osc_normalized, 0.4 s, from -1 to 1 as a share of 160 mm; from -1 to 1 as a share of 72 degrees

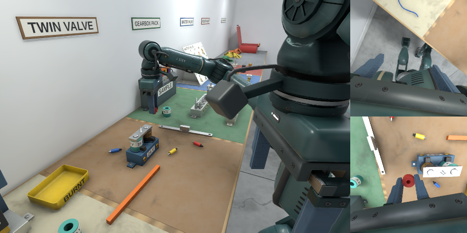R 475 -358 149, -1 0 -100, 21 98 -1, 26. L 256 133 258, 0 0 -100, 0 -100 0, 110. Base. Camera 377 313 453, 2 -89 -45, -100 -3 0

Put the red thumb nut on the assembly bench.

[-0.058, -0.143, -0.161, -0.005, -0.001, -0.221, 0.69, 0.000, 0.000, 0.000, 0.000, 0.000, 0.000, -1.00, 0.000, 0.000, 0.000]
